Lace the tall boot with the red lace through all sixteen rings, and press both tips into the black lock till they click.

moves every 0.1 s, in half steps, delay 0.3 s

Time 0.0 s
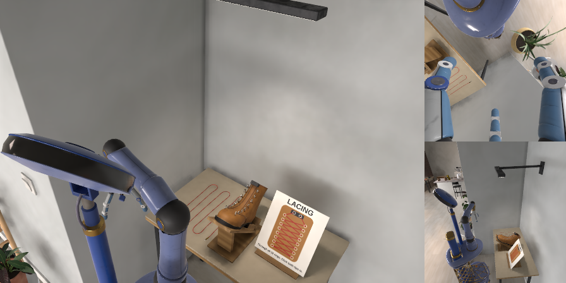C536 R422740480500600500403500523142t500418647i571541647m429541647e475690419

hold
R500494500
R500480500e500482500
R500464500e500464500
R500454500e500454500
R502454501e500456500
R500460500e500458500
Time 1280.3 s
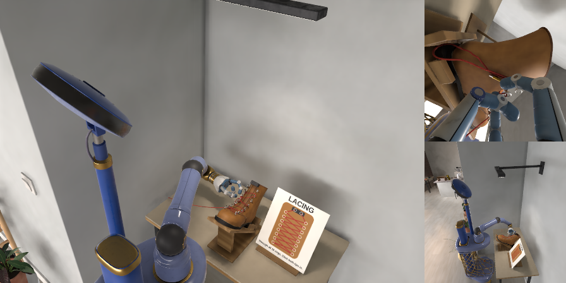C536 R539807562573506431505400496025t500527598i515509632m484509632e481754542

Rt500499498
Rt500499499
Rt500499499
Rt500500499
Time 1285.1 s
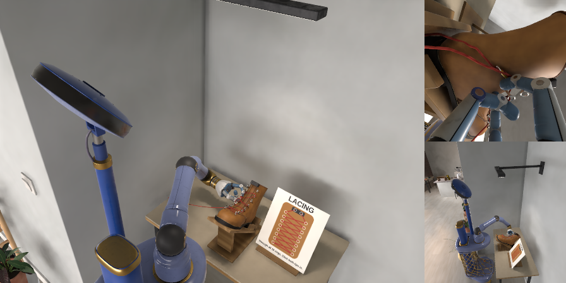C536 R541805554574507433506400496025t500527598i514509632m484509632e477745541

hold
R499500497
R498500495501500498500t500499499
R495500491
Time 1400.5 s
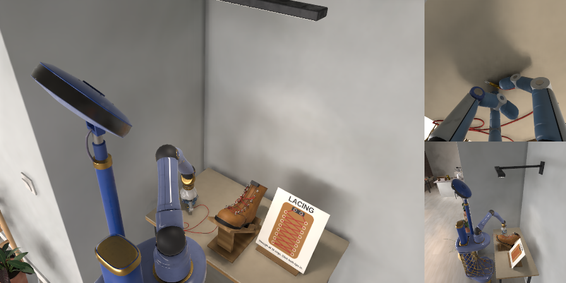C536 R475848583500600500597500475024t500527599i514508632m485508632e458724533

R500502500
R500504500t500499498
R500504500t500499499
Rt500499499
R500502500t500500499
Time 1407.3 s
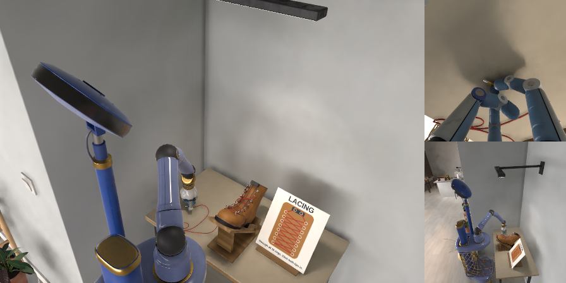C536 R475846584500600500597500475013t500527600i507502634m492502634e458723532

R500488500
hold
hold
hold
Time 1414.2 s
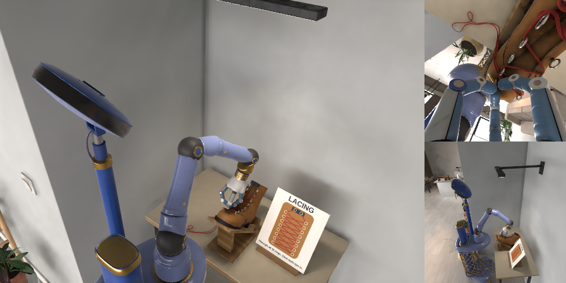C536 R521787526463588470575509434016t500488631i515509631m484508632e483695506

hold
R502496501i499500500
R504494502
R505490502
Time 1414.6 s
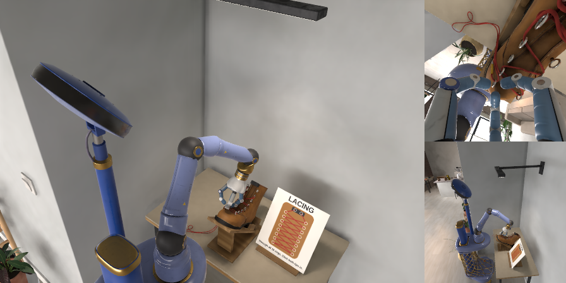C536 R521787526463588470575509434020t500483632i516509633m484509633e483695506

R505486504
R506482505
R508480506
R508482506
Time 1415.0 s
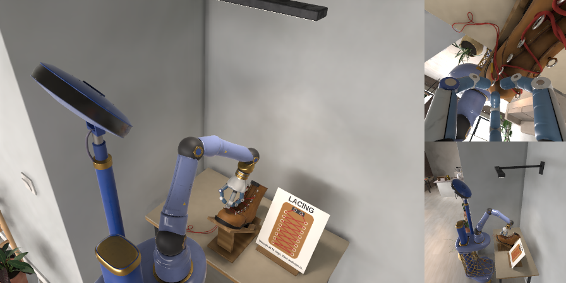C536 R522785526463588470574509434019t500483633i515509633m485509633e484695506

R505486504
hold
R500498500
hold
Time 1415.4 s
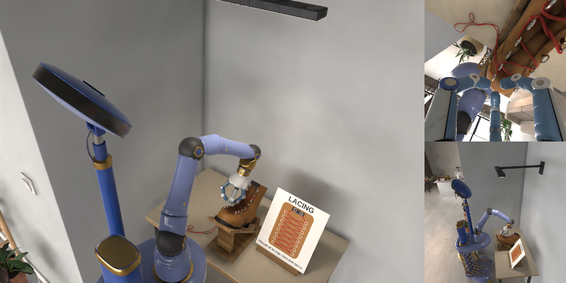C536 R524781528463588470575509434019t500483633i515509633m485509633e484695505

hold
R500500500
hold
hold
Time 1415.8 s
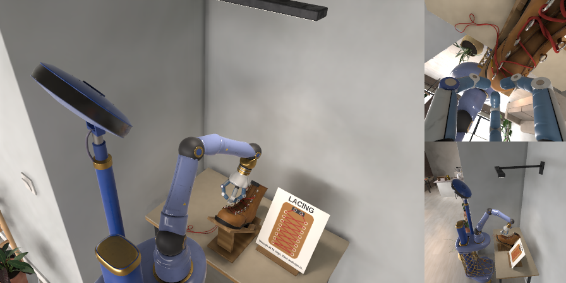C536 R524781528463588470574509434019t500483633i515509633m485509633e484695505

hold
hold
hold
hold
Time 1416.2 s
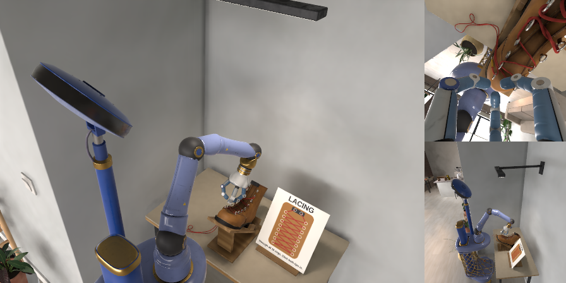C536 R524781528463588470574509434019t500483633i515509633m485509633e484695505

hold
hold
hold
hold
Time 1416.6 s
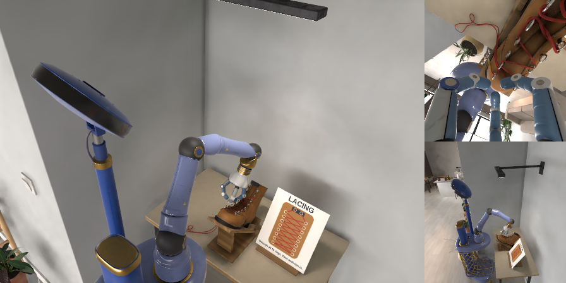C536 R524781528463588470574509434019t500483633i515509633m485509633e484695505

hold
hold
hold
hold
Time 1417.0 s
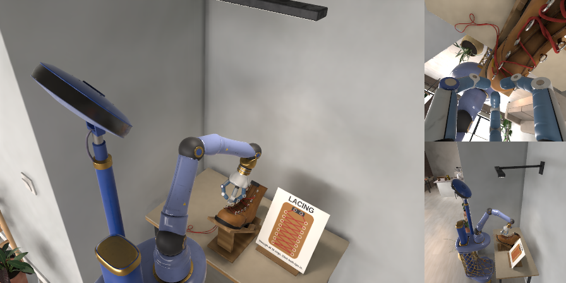C536 R524781528463588470574509434019t500483633i515509633m485509633e484695505

hold
hold
hold
hold
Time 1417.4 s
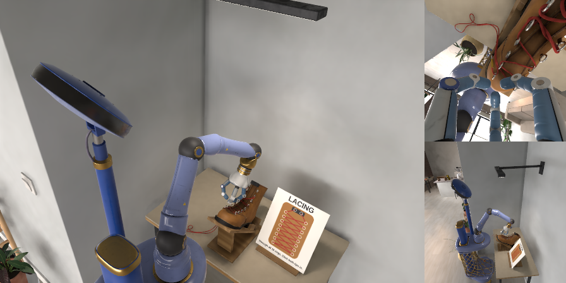C536 R524781528463588470574509434019t500483633i515509633m485509633e484695505

hold
hold
hold
hold
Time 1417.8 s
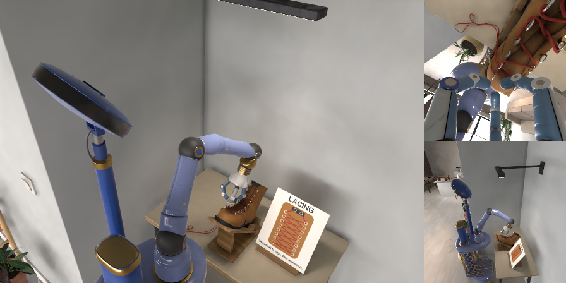C536 R524781528463588470575509434019t500483633i515509633m485509633e484695505

hold
hold
hold
hold
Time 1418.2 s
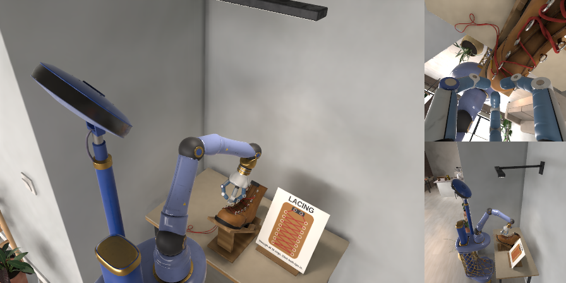C536 R524781528463588470575509434019t500483633i515509633m485509633e484695505

hold
hold
hold
hold
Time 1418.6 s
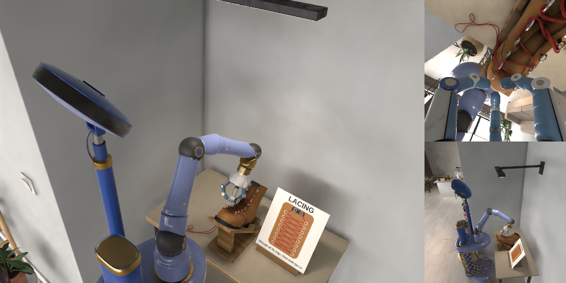C536 R524781528463588470574509434019t500483633i515509633m485509633e484695505

hold
hold
R492498503491498485500
R483496508482494468500
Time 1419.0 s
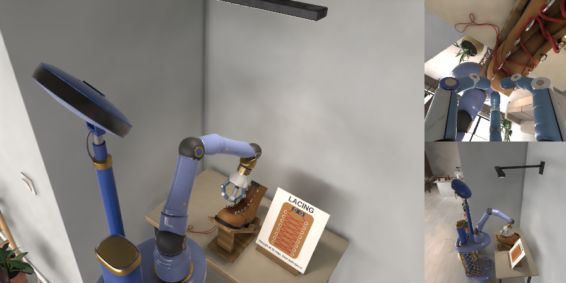C536 R524781528463588470575509434019t500483633i515509633m485509633e484695505

R472496514471492447500
R469498515465490436500
R468510517461488430500
R469524519460488427500
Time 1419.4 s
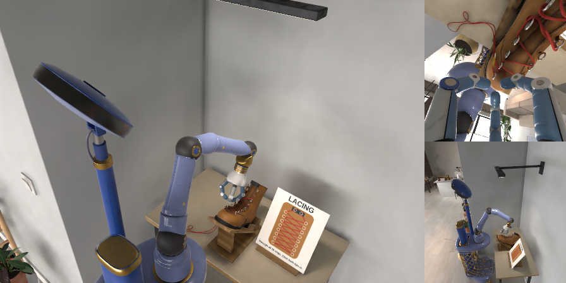C536 R522781528478590461576491436019t500483633i515509633m485509633e475694506

R472540518461488430500
R476552515464486433500
R482546511472488446500
R488530508481492463500
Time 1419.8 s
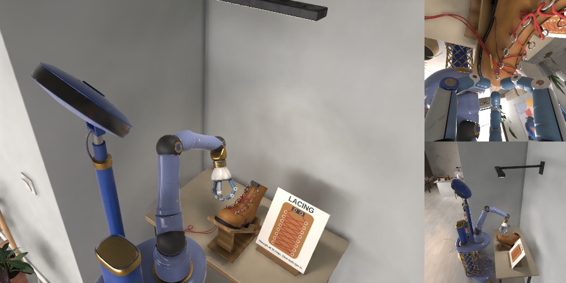C536 R516785532529571436559434453019t500483633i515509633m485509633e456701515

R497516503490494482500
R499506502496498494500
hold
hold
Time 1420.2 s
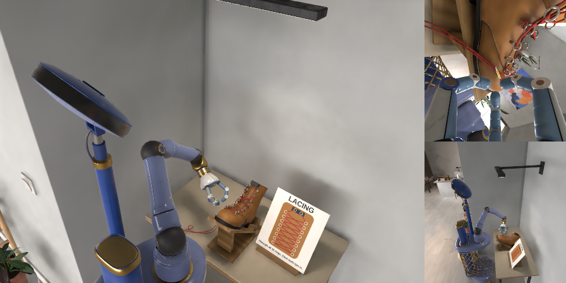C536 R514792533550550429540414468019t500483633i515509633m485509633e444715524

Rt500504503
Rt500504504
Rt500508498
Rt500510495
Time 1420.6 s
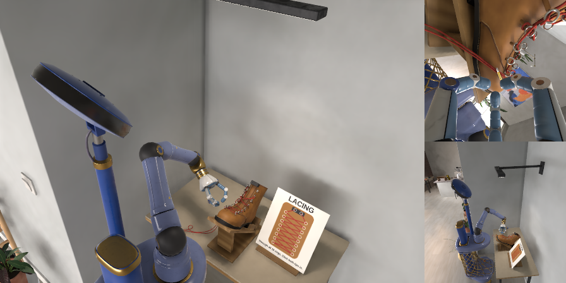C536 R514792533551548429539413469019t500483633i515509633m485509633e443715524

Rt500510495
Rt500510494
Rt500509494
Rt500509494
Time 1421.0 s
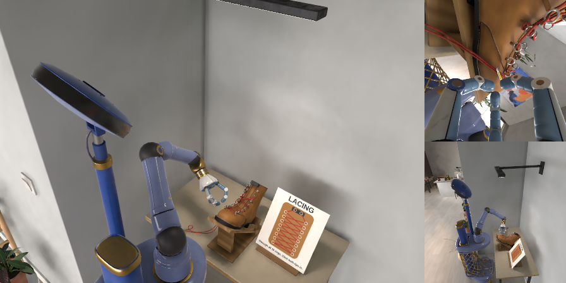C536 R514792533551548429539413469012t500494631i515509633m485509633e443715524

Rt500509493
Rt500509493
Rt500508493
Rt500508492
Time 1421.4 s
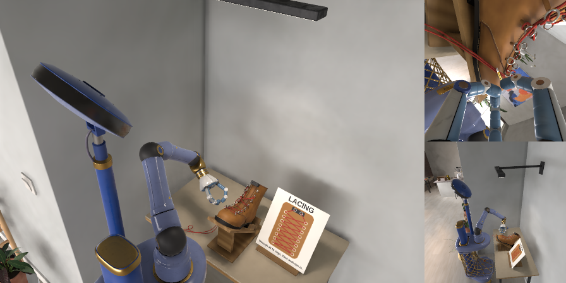C536 R514792533551548429539413469011t500505624i515509633m485509633e443715524

R501500498501500498500t500507492
R501500498507500490500t500507492
R501500498515500481500t500507491
R501500498523498469500t500506492
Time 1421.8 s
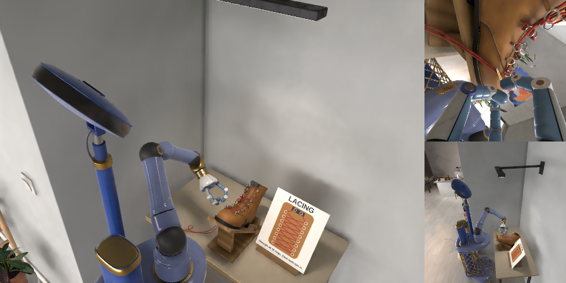C536 R514792533551548429538413469018t500515614i515509633m485509633e443715524

R503500497530498458500t500506492
R504500495534498454500t500506492
R504502495534498454500
R503502497532498453500e426544484
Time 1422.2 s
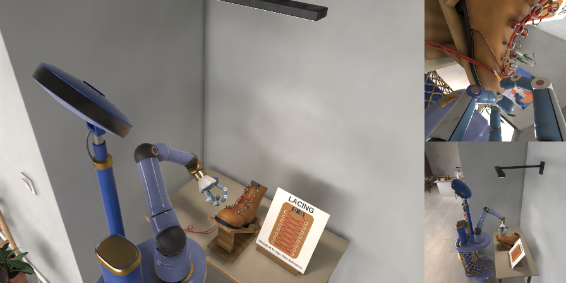C536 R515792533561547436520413455023t500523604i515509633m485509633e436716521

R503502497531498455500t500501499e413568485
R502500496528498462500t500501501e419576485
R503500497519498473500e440568488
R509502495508500486500e465548495
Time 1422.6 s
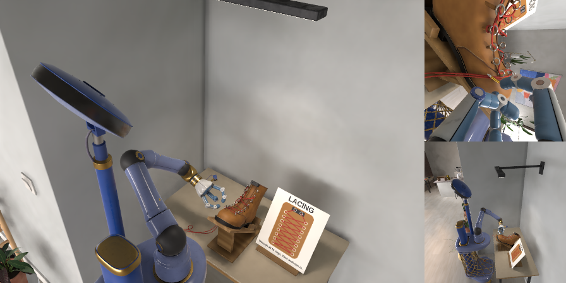C536 R516793533576537447492425435026t500527599i515509633m485509633e420725518

R511504494502500495500t500499499e484530502
R511506494t500499499e492520503
R510504493e495516502
R507502494t500500498e497508501
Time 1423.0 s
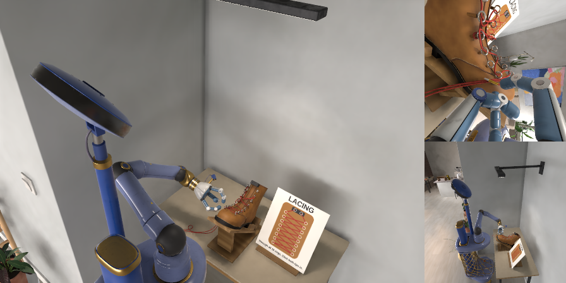C536 R518793532581532451483432428026t500528600i515509633m485509633e412735517

Rt500500499e498502499
hold
Rt500500501
Rt500500502
